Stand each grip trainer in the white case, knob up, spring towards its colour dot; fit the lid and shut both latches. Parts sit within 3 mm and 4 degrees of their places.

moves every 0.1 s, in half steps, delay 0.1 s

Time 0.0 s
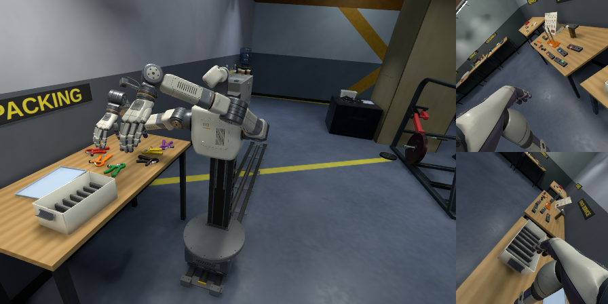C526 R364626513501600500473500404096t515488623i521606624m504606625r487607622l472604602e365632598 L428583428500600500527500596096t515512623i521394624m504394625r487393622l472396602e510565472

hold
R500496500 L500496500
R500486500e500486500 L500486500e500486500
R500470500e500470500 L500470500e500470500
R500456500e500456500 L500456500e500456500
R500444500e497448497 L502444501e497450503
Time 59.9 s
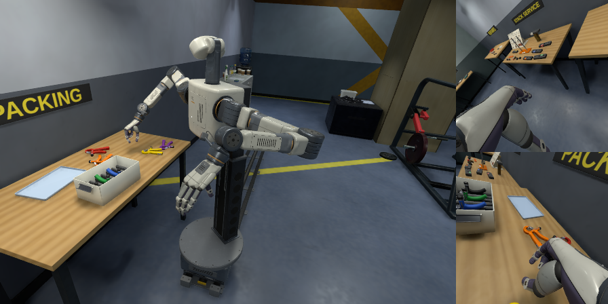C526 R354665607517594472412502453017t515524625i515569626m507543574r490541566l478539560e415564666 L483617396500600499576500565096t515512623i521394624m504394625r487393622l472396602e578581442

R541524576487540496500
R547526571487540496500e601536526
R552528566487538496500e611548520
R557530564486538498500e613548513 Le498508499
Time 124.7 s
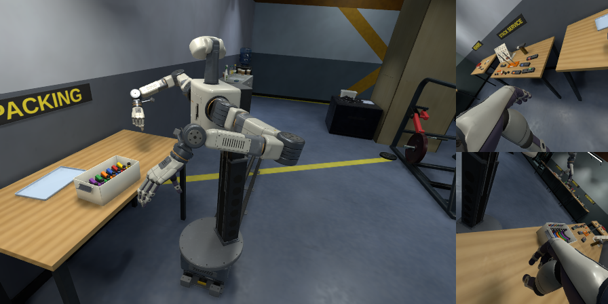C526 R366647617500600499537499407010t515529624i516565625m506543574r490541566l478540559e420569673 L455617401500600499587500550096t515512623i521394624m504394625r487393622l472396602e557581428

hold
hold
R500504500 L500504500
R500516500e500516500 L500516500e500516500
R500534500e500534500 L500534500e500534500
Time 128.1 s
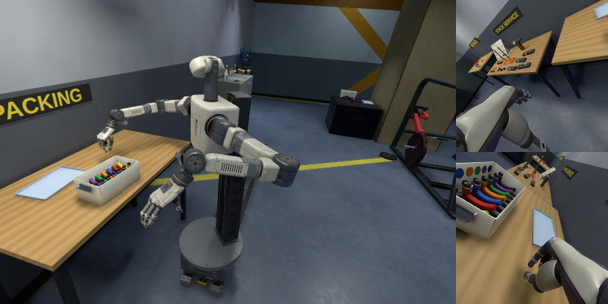C526 R325669571500600499449500414002t515535624i516560625m506544574r490540565l479539559e393617651 L455638401500600499586500550096t515512623i521394624m504394625r487393622l472396602e557603429

R435512428500542500500
R437514428502542501500
R436516430502542501500
R434518430502542501500
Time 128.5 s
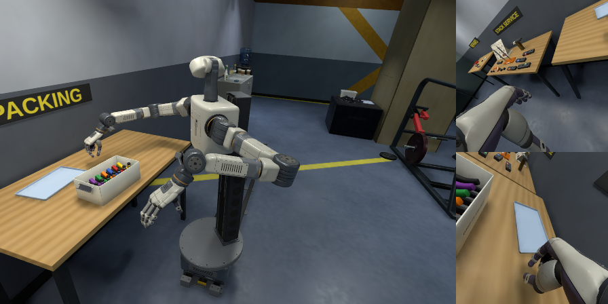C526 R311671555501600499425500434005t515532625i516561625m506543574r490540566l479539559e382622632 L455638401500600499586500550096t515512623i521394624m504394625r487393622l472396602e557603428

R435520428500542500500
R440522431499542502500
R450522442501536502500
R463520461502526501500
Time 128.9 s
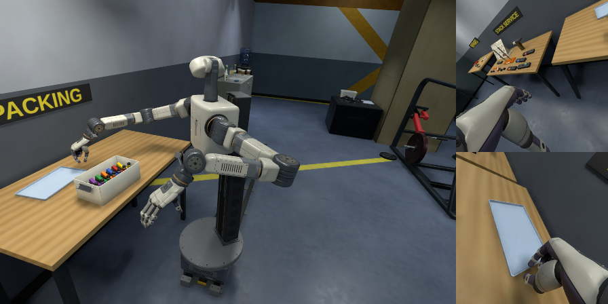C526 R300674543501600499411500454005t515532625i516561625m506543574r490540566l479539559e377625617 L455638401500600499586500550096t515512623i521394624m504394625r487393622l472396602e557603428

R481514480502514501500
R493506494
hold
R500502500500500500500
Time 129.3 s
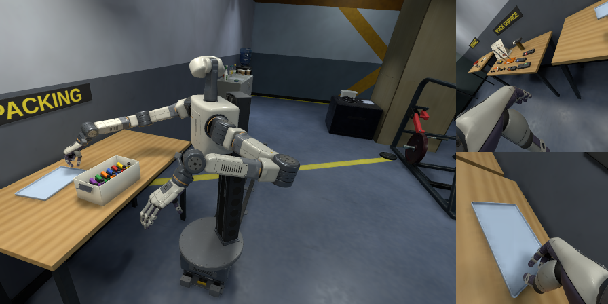C526 R295677538500600500406500465005t515532625i516561625m506543574r490540566l479539559e376626607 L455638401500600499587500550096t515512623i521394624m504394625r487393622l472396602e557603428

R500502500
hold
R499510502
R499526504
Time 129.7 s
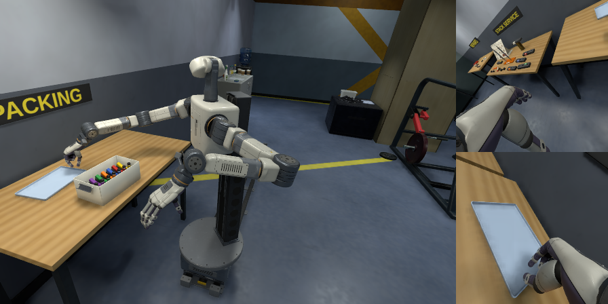C526 R295677538500600500406500465005t515532625i516561625m506543574r490540566l479539559e376626607 L455638401500600499586500550096t515512623i521394624m504394625r487393622l472396602e557603429

R499544504
R499552504e505514495
R501546502
R499532502
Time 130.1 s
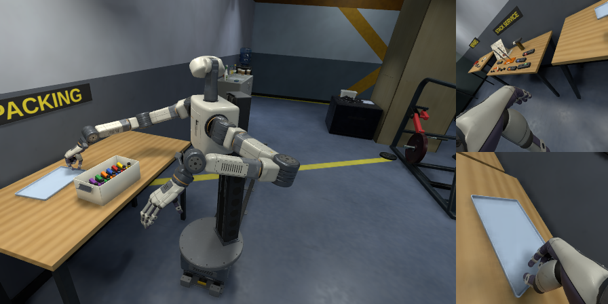C526 R295685538500600500406500465005t515532625i516561625m506543574r490540566l479539559e376629606 L455638401500600499586500550096t515512623i521394624m504394625r487393622l472396602e557603429

R500518500
hold
hold
Ri499501500
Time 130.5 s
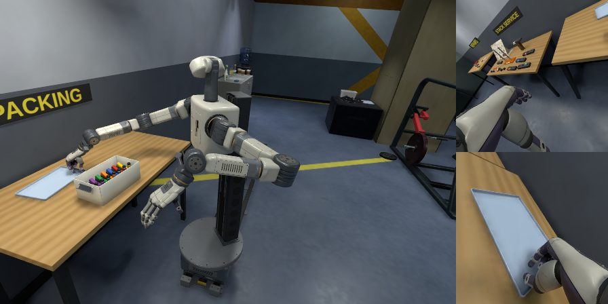C526 R295688538500600500406500465005t515532625i516561625m506543574r490540566l479539559e377629605 L456638401500600499586500550096t515512623i521394624m504394625r487393622l472396602e557603429

hold
R505506505
R522506525
R541508547502502501500
R559508570502504501500
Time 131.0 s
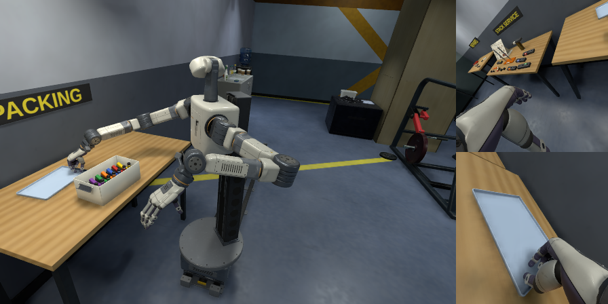C526 R297688541500600500406500465005t515533624i515561625m506543574r490540566l479539559e377630607 L455638401500600500586500550096t515512623i521394624m504394625r487393622l472396602e557603429

R569508581501504498500t499500500
R573506589501504498500t499499500
R573506587501504498500e541484605
R575506587e544476602
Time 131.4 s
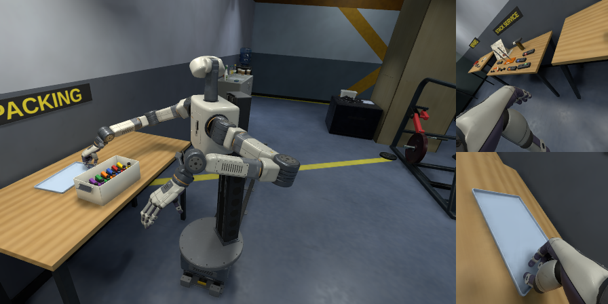C526 R310688556499600500405499467004t515533624i515562625m506543574r490540566l479539559e383630627 L455638401500600499587500550096t515512623i521394624m504394625r487393622l472396602e557603429

R573506587501504498500e547470594
R573506587
R570506584t500498500
R558506568
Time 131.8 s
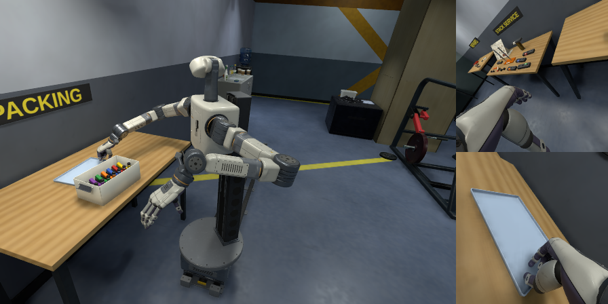C526 R325688574499600499405499470004t515533624i515561625m506543574r490540566l479539559e395623650 L455638401500600499587500550096t515512623i521394624m504394625r487393622l472396602e557603429

R544506550502502499500
R524506525t500499501
hold
hold
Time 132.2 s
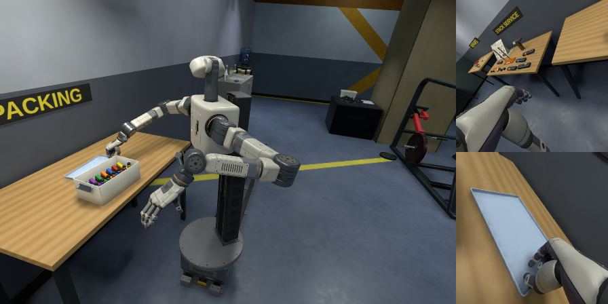C526 R330688580499600500405499470004t515533624i515561625m506543574r490540566l479539559e399620655 L456638401500600499586500550096t515512623i521394624m504394625r487393622l472396602e557603429

R501506502501500498500
hold
Rt500498500
R501494502
R501474504t500497500
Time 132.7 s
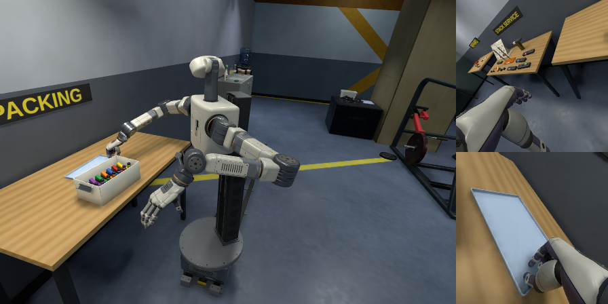C526 R330688580500600500405500470004t515533624i515561625m506543574r490540566l479539559e399620656 L455638401500600499586500550096t515512623i521394624m504394625r487393622l472396602e557603429

R499444502t500499500
R500418500t500501500
R501414498
R500434500
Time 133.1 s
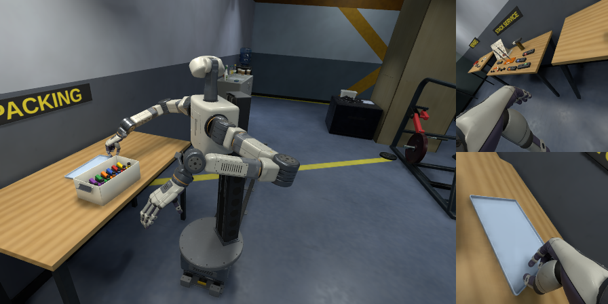C526 R331679580500600500405500470006t515531624i515561625m506543574r490540566l479539559e399616657 L455638401500600499587500550096t515512623i521394624m504394625r487393622l472396602e557603429

R498462499
R498484501
hold
hold
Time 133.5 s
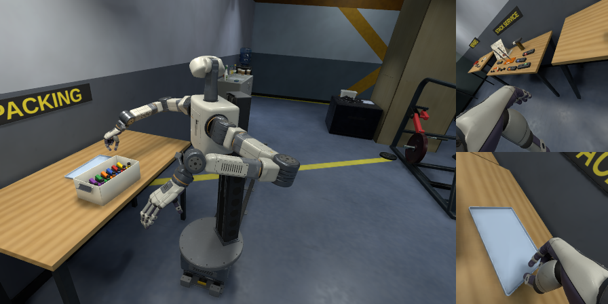C526 R330670580500600500405500470005t515532624i515561625m506543574r490540566l479539559e399614658 L455638401500600499587500550096t515512623i521394624m504394625r487393622l472396602e557603429

hold
B500500497
B500500489
B500500476
B500500462
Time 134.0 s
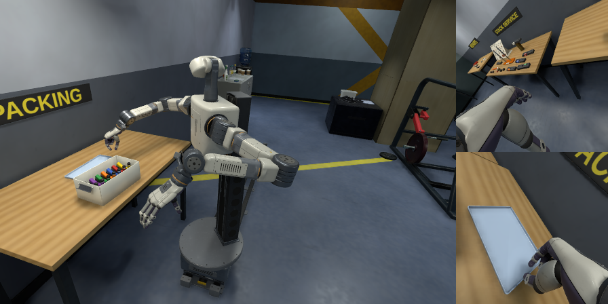C526 R331670584500600500404500472005t515532624i515561625m506543574r490540566l479539559e403614661 L452638402500600499588500548096t515512623i521394624m504394625r487393622l472396602e553603427

B500500450
B500500440
B500500433
B500500428
